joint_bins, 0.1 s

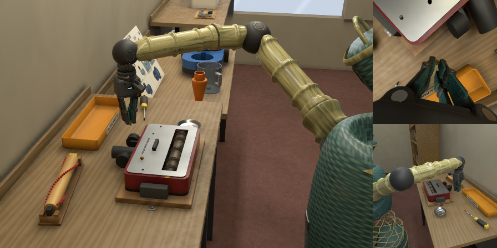R joints 132 48 53 91 117 87 -90, 778 -358 54, -1 1 -100, 84 54 0, 10. Torso joints 402. Camera 432 1051 744, 9 -89 -44, -99 -11 2

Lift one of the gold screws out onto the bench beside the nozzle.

128 128 124 130 128 122 155 20 128
